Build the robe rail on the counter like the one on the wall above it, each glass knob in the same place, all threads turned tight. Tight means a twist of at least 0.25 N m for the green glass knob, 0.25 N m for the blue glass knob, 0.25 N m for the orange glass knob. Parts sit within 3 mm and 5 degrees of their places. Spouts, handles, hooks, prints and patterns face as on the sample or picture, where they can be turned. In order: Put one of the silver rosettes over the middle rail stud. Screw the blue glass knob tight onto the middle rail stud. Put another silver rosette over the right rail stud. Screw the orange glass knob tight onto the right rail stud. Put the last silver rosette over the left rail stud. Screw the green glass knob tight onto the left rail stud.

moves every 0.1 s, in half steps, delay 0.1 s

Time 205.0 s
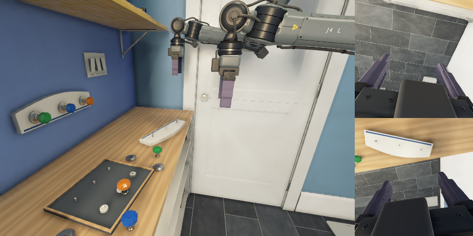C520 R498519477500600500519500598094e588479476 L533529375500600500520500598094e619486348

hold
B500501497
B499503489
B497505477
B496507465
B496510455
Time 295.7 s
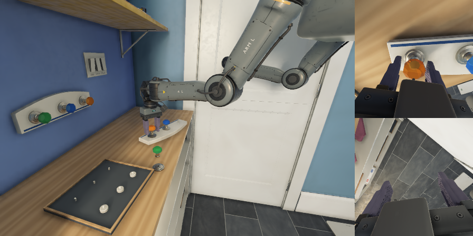C520 R577560521500600500583500556094e639520456 L468587442500600500571500570049e534520383

L498500501500394500500
L500500500498396501500
L500500500499396503500
L500500500501396502500
L499500498500394500500
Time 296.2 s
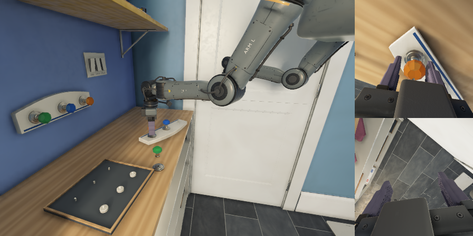C520 R577560521500600500583500556094e639520456 L468587443500600500478500598049e537521385

L500500500500394500500
L501500502500396500500
L500500500500396500500
L497500499498394501500
L500500500498394501500
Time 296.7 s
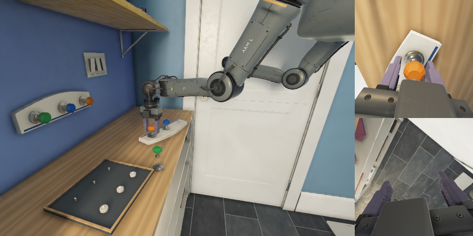C520 R577560521500600500583500556094e639520456 L468587442500600500406500533049e537519391

L500500500500396500500
L500500500500396500500
L500498500500394500500e497476539
L500498500500394500500
L500500500500396500500
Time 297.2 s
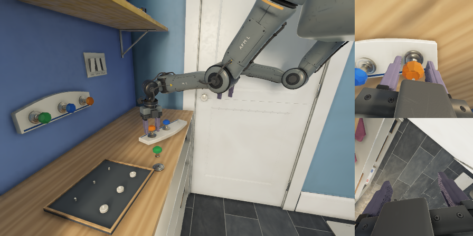C520 R577560521500600500583500556094e640520456 L468587443500600501423500436049e537513402

L500500500497404499500e496476534
L500500500497440499500
hold
L500500500500498500500
hold
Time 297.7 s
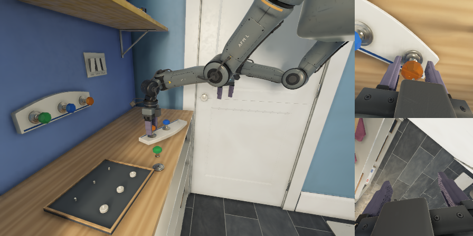C520 R577560521500600500583500556094e639520456 L468587442500600500469500405049e536508409

L500500500500500500477
L499500503
L500500504
hold
hold
hold
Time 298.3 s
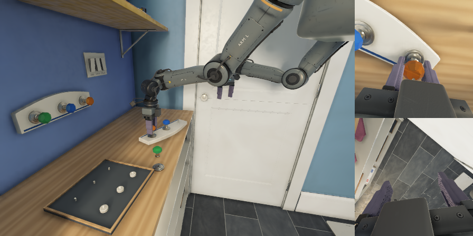C520 R577560521500600500583500556094e639520456 L468587443500600500470500405037e536508409

hold
hold
L500502500500546500500
L500504500500592500500
L502506499500606500500e504530459
L501506497500606500500
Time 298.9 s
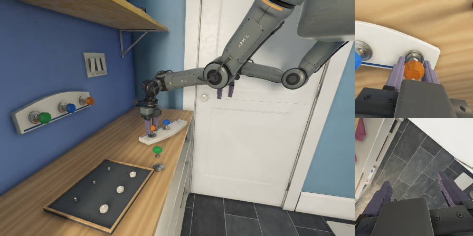C520 R577560521500600500583500556094e639520456 L468587443500600500432500427036e536510406

L502506496500608500500
L502508496500608500500
L503508498500608500500
L503508498500608500500
L503508498500608500500
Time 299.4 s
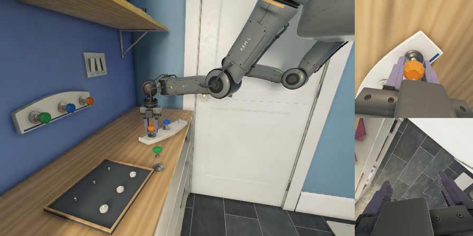C520 R577560521500600500583500556094e639520456 L468587443500600500402500519036e537517395

L503508498500606500500
L504508495500606500500
L504508495500608500500
L504508495500608500500
L503508498500608500500
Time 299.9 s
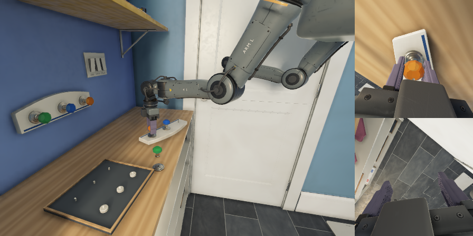C520 R577560521500600500583500556094e639520456 L468587443500600500465500594036e537520387

L503508498500608500500
L504508495500608500500
L504508495498606501500
L502508496498606501500
L502508496500608500500
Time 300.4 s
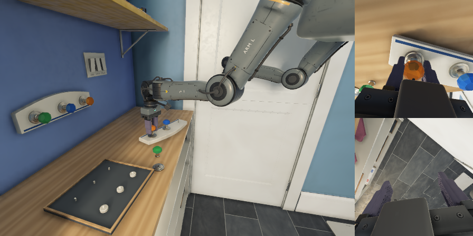C520 R577560521500600500583500556094e639520456 L468587443500600500561500580036e536521384

L502508496500608500500
L502508496498608501500e472490491
L502508496498608501500e466486492
L502508496500606500500
L502508495500606500500
